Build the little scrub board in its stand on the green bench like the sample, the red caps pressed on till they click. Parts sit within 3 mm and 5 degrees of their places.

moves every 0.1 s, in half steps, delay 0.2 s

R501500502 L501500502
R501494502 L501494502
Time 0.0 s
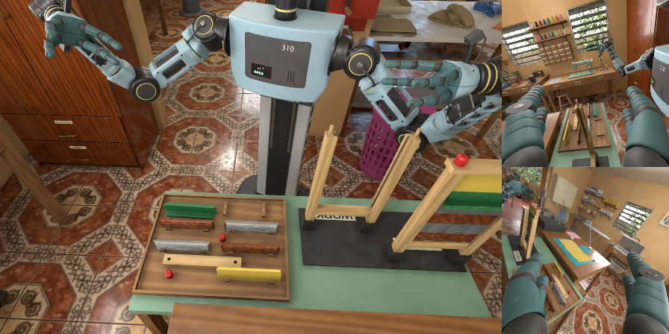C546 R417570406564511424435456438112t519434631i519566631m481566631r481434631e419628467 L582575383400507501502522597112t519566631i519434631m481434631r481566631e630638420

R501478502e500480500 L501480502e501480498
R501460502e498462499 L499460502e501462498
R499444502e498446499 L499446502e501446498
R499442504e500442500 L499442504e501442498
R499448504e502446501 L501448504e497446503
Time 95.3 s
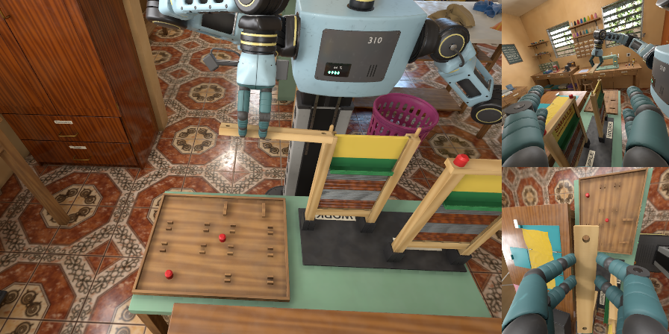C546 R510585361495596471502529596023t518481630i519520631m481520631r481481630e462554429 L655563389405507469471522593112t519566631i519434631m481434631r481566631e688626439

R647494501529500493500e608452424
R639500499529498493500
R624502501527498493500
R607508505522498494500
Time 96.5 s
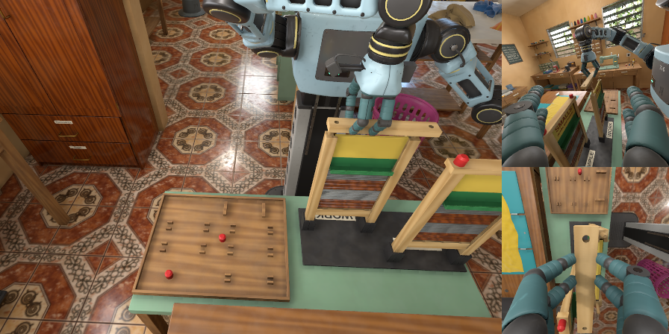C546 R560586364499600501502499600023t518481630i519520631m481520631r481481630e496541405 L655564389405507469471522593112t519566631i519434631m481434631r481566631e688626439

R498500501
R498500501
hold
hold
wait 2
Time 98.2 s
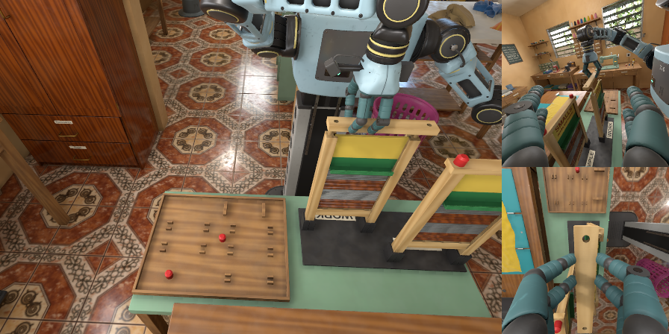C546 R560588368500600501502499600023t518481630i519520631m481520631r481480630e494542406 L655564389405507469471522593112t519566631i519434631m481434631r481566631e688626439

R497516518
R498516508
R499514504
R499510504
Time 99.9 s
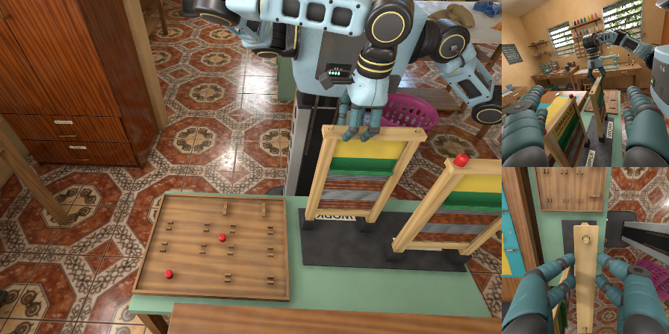C546 R560596372501600501502499600027t518479630i519522631m481522631r481478630e491543406 L655564389405507469471522593112t519566631i519434631m481434631r481566631e688626439

Ri500504500
hold
hold
Rt500500501
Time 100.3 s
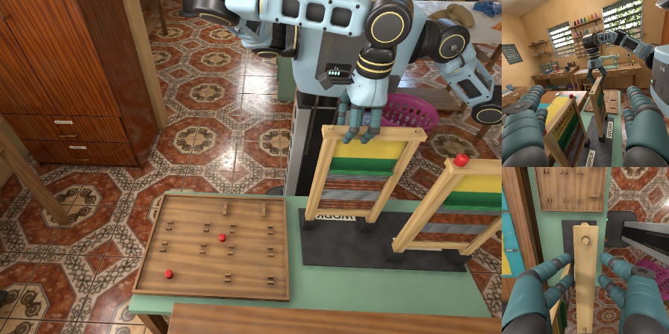C546 R560596372501600501502499600040t518472631i519528631m481528631r481472631e491543406 L655564389405507469471522593112t519566631i519434631m481434631r481566631e688626439

Rr500500501
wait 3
R498472501
R494444500t500501500i500499500m500499500r500501500
R474424495498494501500
R453426491493488502500
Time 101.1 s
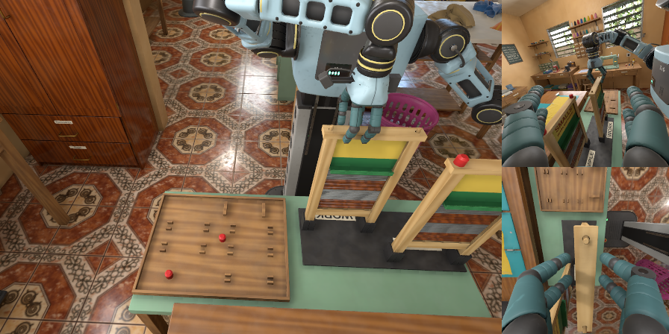C546 R560594372501600501502499600040t518472631i519528631m481528631r481472631e491543406 L655564389405507469471522593112t519566631i519434631m481434631r481566631e688626439

R439446487486476504500
R435470486481468507500
R431490485478460511500
R432498483476458512500
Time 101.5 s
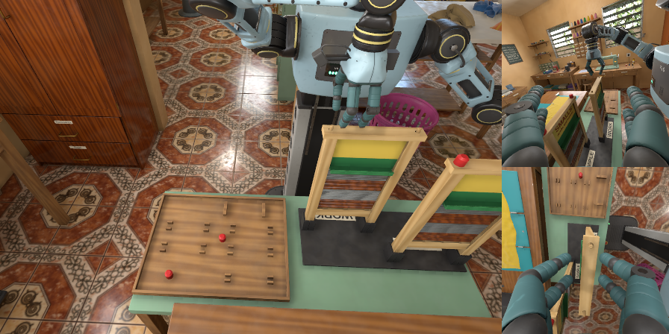C546 R554584370500600497494503600038t518473631i519527631m481527631r481473631e489541409 L655564389405507469471522593112t519566631i519434631m481434631r481566631e688626439

R424504483476458512500e443516532
R416510481476458512500e434524538
R410520481476456510500e428534542
R404534480476456510500
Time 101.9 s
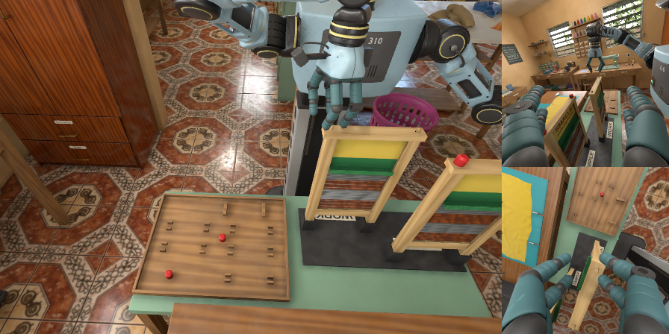C546 R542584367496599484471515594038t518473631i519527631m481527631r481473631e481543414 L655564389405507469471522593112t519566631i519434631m481434631r481566631e688626439

R402556481480458511500
R401580483486462513500
R407602484492466512500
R414616489496468513500
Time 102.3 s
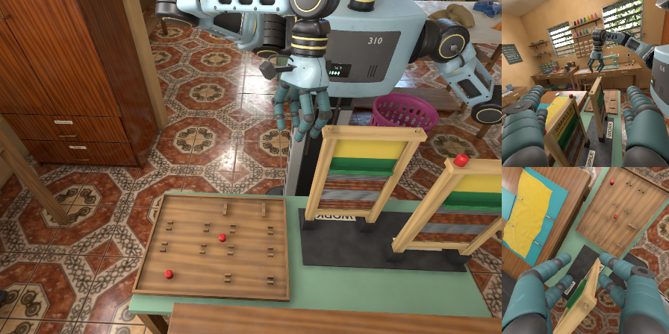C546 R525592362496595470446523581038t518473631i519527631m481527631r481473631e466553423 L655564389405507469471522593112t519566631i519434631m481434631r481566631e688626439

R422624491500468515500
R425628494502468515500e461562535
R425628494502466515500e467556537
R427628494502466517500e472554534
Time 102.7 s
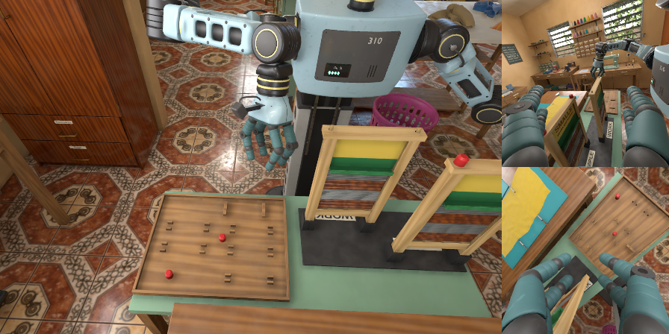C546 R513608360495595468432520571038t518473631i519527631m481527631r481473631e459562427 L655564389405507469471522593112t519566631i519434631m481434631r481566631e688626439

R431620495502464517500e480546528
R437614497502462517500
R443608497502460517500
R445608495502462517500
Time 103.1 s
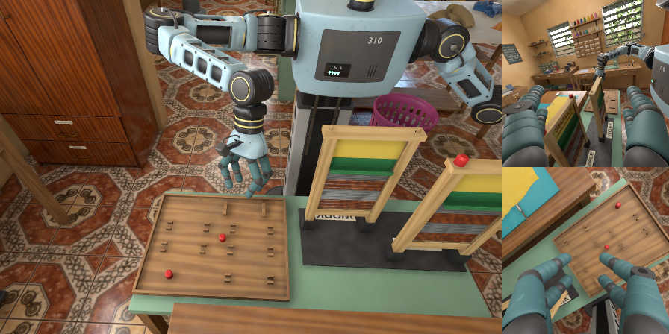C546 R502629359493595468418513556038t518473631i519527631m481527631r481473631e454571432 L655564389405507469471522593112t519566631i519434631m481434631r481566631e688626439

R447616496502470515500
R447626496501476513500
R451634497500482508500
R459632499500486506500e504540487 Le500500500
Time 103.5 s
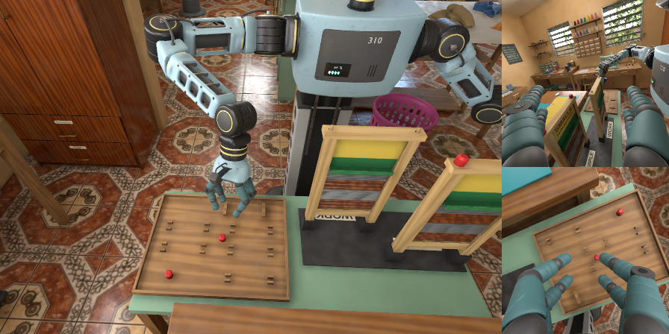C546 R493647358491594468408504539038t518473631i519527631m481527631r481473631e453577435 L655564389405507469471522593112t519566631i519434631m481434631r481566631e688626439

R469612500499490504500
R479586500499492504500
R489550501
R495524503
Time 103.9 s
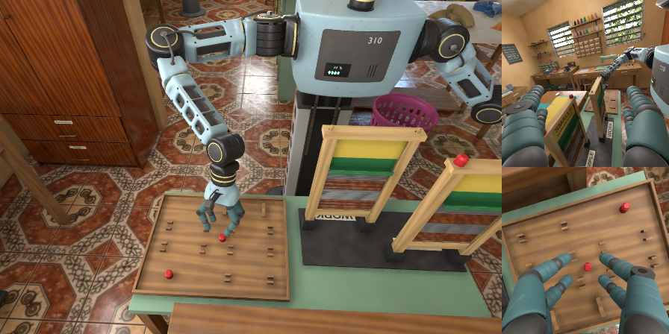C546 R486667357490594468405501531038t518473631i519527631m481527631r481473631e453582433 L655564389405507469471522593112t519566631i519434631m481434631r481566631e688626439

R498508501
hold
hold
hold
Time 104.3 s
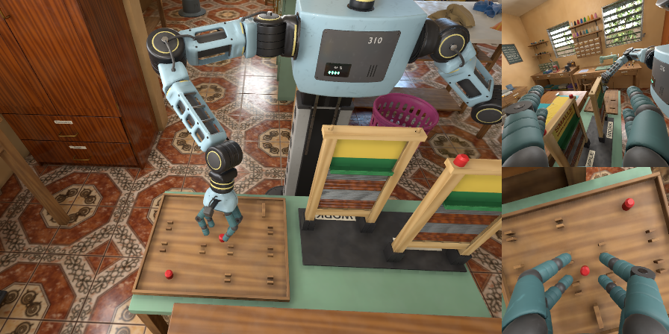C546 R485672357490594468404500530038t518473631i519527631m481527631r481473631e454584432 L655564389405507469471522593112t519566631i519434631m481434631r481566631e688626439

hold
hold
R502498501
R504498501
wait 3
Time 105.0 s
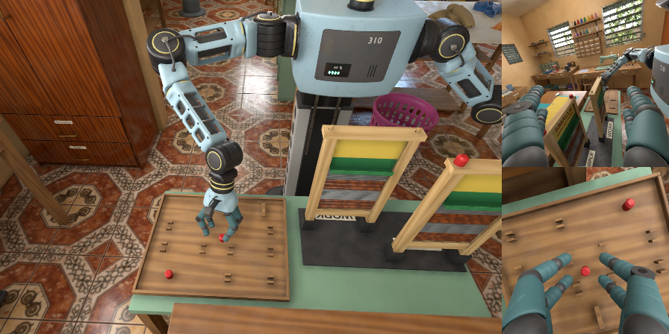C546 R486672357490594467405500530038t518473631i519527631m481527631r481473631e454584431 L655564389405507469471522593112t519566631i519434631m481434631r481566631e688626439

hold
R500520500
R500540500t500504500i500496500m500496500r500504500
R500554500t500508498i500489498m500489498r500512497
R500556500t500505500i500496500m500496500r500505500
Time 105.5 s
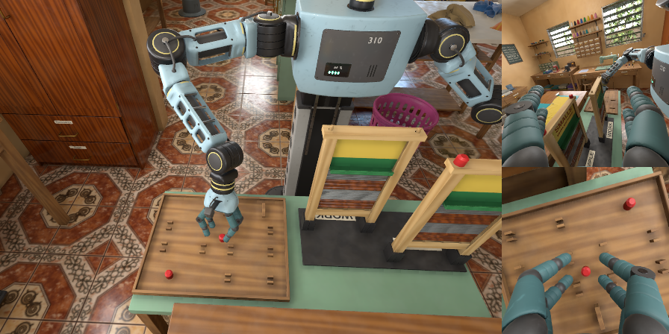C546 R486673357490594468405500530038t518473631i519527631m481527631r481473631e454584431 L655563389405507469471522593112t519566631i519434631m481434631r481566631e688626439

R499548502t500505500i500496500m500496500r500505500
R499538502t500504501i500497501m500497501r500503501
R499524502t500505500m500496500r500504500
Rt500505500i500496500m500495500r500505500
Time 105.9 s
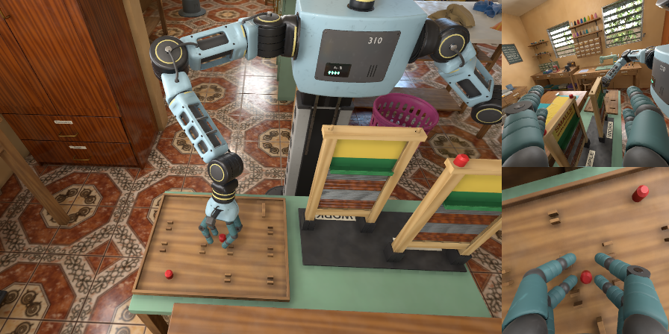C546 R486682357490594468405500530024t518480631i519520631m481521631r481481631e455587427 L655564389405507469471522593112t519566631i519434631m481434631r481566631e688626439

Rt500505500i500495500m500495500r500505500
Rt500505500m500501500r500499500
Rt500505500i500496500m500501500r500499500
R499500502t500505500i500496500
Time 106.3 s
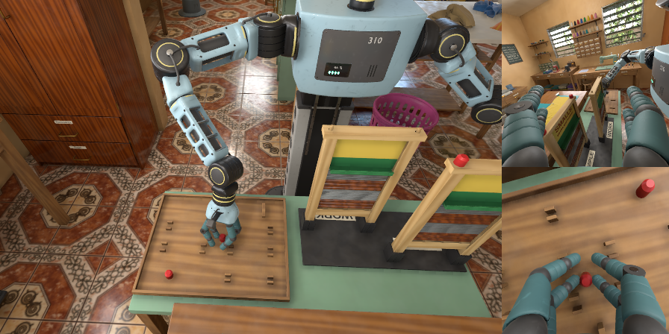C546 R486684357490594467405500530011t518487631i519515631m481517631r481484631e456588426 L655564389405507469471522593112t519566631i519434631m481434631r481566631e688626439

Rt500505500i500496500
Rt500505500i500496500
Ri500496500
R499496502i500495500
